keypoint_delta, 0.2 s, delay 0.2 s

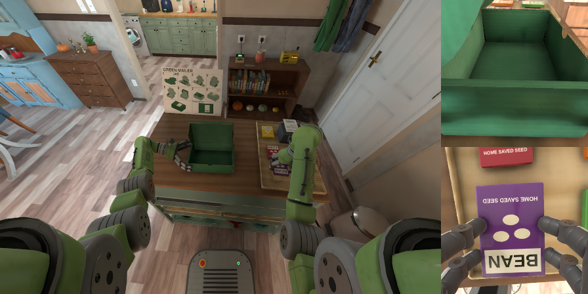R 290 596 376, 2 99 17, 99 0 -16, 50, tips 18 -35 146, 18 31 146, -18 38 147, -18 -42 147. L -143 638 471, 95 30 -5, -6 0 -100, 126, tips 19 81 138, 18 -86 137, -18 -81 140, -18 79 141. Base. Head 0 50. Camera 1581, 0 77 64, 100 0 0

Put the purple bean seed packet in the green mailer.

R457457497516497510486497518t500507499i500482495m500476495r500532493 L501502500499502500499503500t501481506i500527510m500572504r500429503 B500500500 E500500
